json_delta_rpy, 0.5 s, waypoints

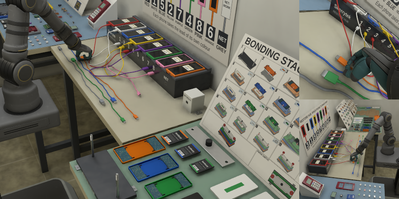R 399 237 -3, -4 21 -98, 100 -7 -6, 0, tips 15 32 90, 16 44 91, 5 37 59. Base. Camera -94 -1317 802, 41 74 -54, 88 -47 2

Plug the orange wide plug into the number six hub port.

{"arm": {"position": {"x": 0.4, "y": -5.3, "z": 14.6}, "thumb": {"thumb_x": 1.0, "thumb_y": 9.1, "thumb_z": -5.1}, "index": {"index_x": 1.9, "index_y": -9.1, "index_z": -5.1}, "middle": {"middle_x": 0.0, "middle_y": 0.0, "middle_z": -4.5}}, "base": {"forward": 0.0, "left": 0.1, "turn_left": 0.0}}
